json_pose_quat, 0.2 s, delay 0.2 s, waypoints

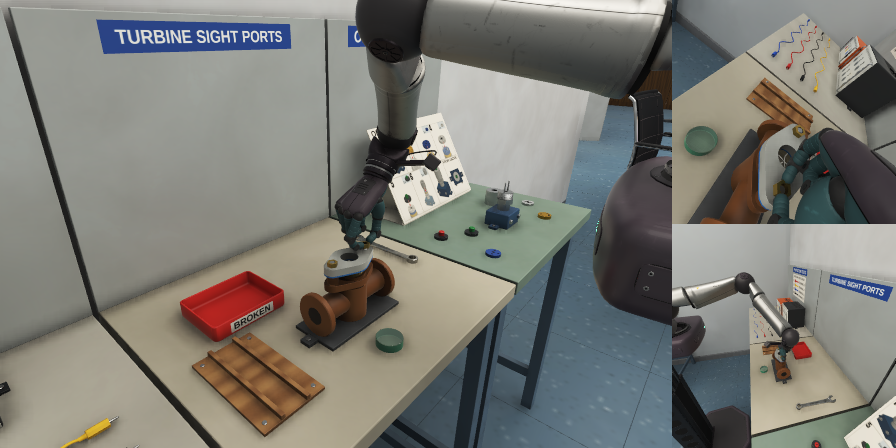R 541 -51 136, 0 0 -100, 9 100 0, 5, tips 18 32 107, 18 59 109, 7 45 62, -10 43 56, -22 42 51. Base. Camera 121 543 505, 58 -71 -40, -78 -63 -1
{"arm": {"position": [0.541, -0.051, 0.136], "rotation": [0.002, 0.043, 0.999, -0.001], "gripper": 0.005, "thumb": [0.018, 0.032, 0.107], "index": [0.018, 0.059, 0.109], "middle": [0.007, 0.045, 0.062], "ring": [-0.010, 0.043, 0.056], "little": [-0.022, 0.042, 0.051]}, "base": [0.000, 0.000, 0.000]}

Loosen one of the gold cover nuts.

{"arm": {"position": [0.539, -0.049, 0.135], "rotation": [-0.001, -0.466, 0.885, 0.001], "gripper": 0.000, "thumb": [0.018, 0.041, 0.102], "index": [0.021, 0.047, 0.101], "little": [-0.021, 0.040, 0.052]}}
